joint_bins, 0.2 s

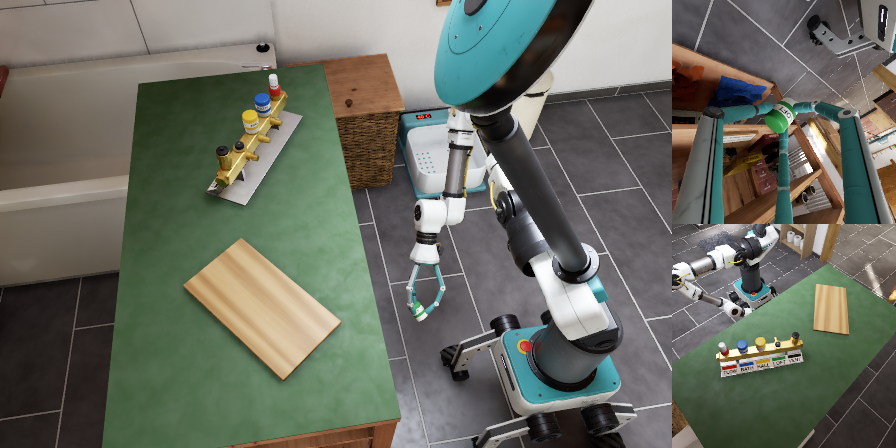R joints 31 101 -71 139 6 3 -3, 385 -193 460, 18 68 -71, -20 73 65, 35, tips 0 -25 199, 19 11 199, -22 12 199. Torso joints 19. Base. Camera 717 485 1891, -8 -58 -81, -99 15 -1

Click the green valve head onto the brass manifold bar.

128 130 128 129 128 128 129 29 128 128 128 128 128 128 128 128 128 128 128 128 128
